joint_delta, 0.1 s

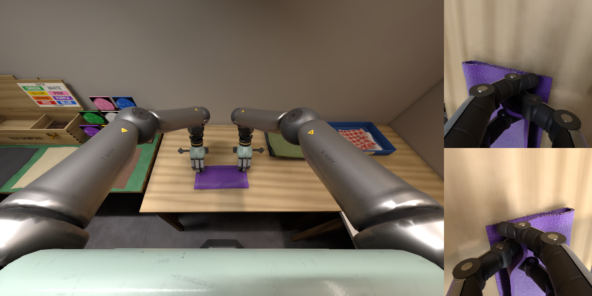R joints 82 -1 -130 43 -74 40 -46, 531 -113 792, -42 -1 -91, -91 0 42, 0, tips 0 -6 144, 23 -13 140, 0 10 150, -23 -4 143. L joints 82 3 -125 47 -76 35 -47, 525 122 794, -42 0 -91, 91 0 -42, 0, tips 0 2 143, 23 12 140, 0 -13 150, -23 5 143. Torso joints 770. Base. Head 0 52. Camera 132 1 1489, 61 0 -79, 0 -100 0

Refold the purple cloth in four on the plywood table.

R497492489483499514493500t500525484i500500500m500476489r500494497 L497490490480498512491501t500480487i500499500m500526489r500504497 B500500500
